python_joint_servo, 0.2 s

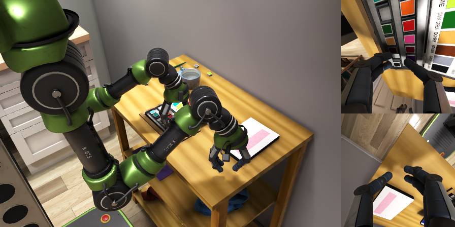R joints 19 0 133 -19 -97 -158, 424 -378 62, 0 0 -100, -65 76 0, 25, tips 0 -21 145, 12 21 147, -12 20 147. L joints -38 15 109 1 -92 -154, 437 -109 34, -26 -18 -95, 93 -31 -20, 25, tips 0 21 145, 12 -21 147, -12 -21 147. Torso joints 563. Base. Camera -32 -770 771, 43 63 -65, 79 -61 -6
right.servo_j([0.334, 0.002, 2.323, -0.333, -1.692, -2.761])
right.gripper.move(0.025)
right.move_thumb(0.000, -0.021, 0.145)
right.move_index(0.012, 0.021, 0.147)
right.move_middle(-0.012, 0.020, 0.147)
left.servo_j([-0.657, 0.261, 1.898, 0.018, -1.612, -2.684])
left.gripper.move(0.025)
left.move_thumb(0.000, 0.021, 0.145)
left.move_index(0.012, -0.021, 0.147)
left.move_middle(-0.012, -0.021, 0.147)
torso.move(0.563)
base.move(0.000, 0.000, 0.000)

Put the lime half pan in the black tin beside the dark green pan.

right.servo_j([0.334, 0.003, 2.321, -0.333, -1.692, -2.761])
right.move_thumb(0.000, -0.022, 0.145)
right.move_index(0.012, 0.020, 0.147)
right.move_middle(-0.012, 0.021, 0.147)
left.servo_j([-0.651, 0.263, 1.885, 0.020, -1.602, -2.689])
left.move_thumb(0.000, 0.022, 0.145)
left.move_middle(-0.012, -0.022, 0.147)
